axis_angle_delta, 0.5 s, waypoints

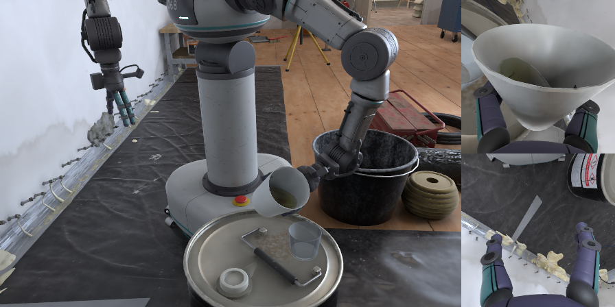R 327 10 555, -1 0 -100, 1 100 0, 83, tips 0 -50 96, 8 49 97, -8 49 97. L 156 323 420, 95 -19 -25, 5 -71 70, 69, tips 0 44 97, 8 -37 97, -8 -36 97. Camera 616 758 822, -56 -71 -43, -77 64 -4

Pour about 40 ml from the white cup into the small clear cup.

right position: 0.0 0.0 0.0
left position: -0.5 0.3 -0.1; rotation: -0.98 0.18 0.05 2.2; gripper: 5.4; thumb: 0.0 -1.6 0.1; index: 0.0 1.5 -0.1; middle: 0.0 1.5 -0.1
